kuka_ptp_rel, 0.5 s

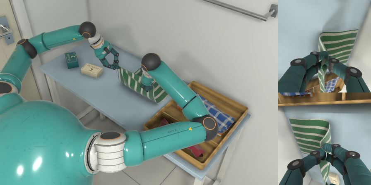R joints 95 68 -38 120 -104 91 79, 545 -146 139, 43 21 -88, -90 20 -39, 0, tips 0 -6 146, 12 4 146, -12 3 147. L joints 106 57 -49 102 -99 84 51, 593 64 139, 32 -33 -88, 89 -20 40, 0, tips 0 5 146, 12 -1 145, -12 -3 147. Torso joints 317. Base. Camera -309 -545 966, 65 34 -68, 47 -88 1

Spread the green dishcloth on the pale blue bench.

R: PTP_REL {A1 -5.85, A2 -2.46, A3 -2.72, A4 5.28, A5 3.97, A6 1.53, A7 8.67}
L: PTP_REL {A1 -5.82, A2 1.04, A3 -2.35, A4 6.53, A5 4.26, A6 3.35, A7 5.60}
